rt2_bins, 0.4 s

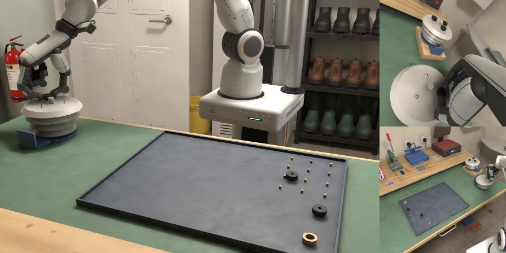R 622 -362 924, 1 -1 -100, 86 -51 1, 8, tips 23 44 155, 26 85 157, 9 63 99, -14 58 88, -31 57 80. Base. Camera 1359 528 1263, -81 -46 -36, -50 87 0

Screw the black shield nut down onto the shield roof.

0 128 128 128 128 128 128 227 126 120 129 126 136 130 128 128 128 128 128 128 128 128 128 128 128 128
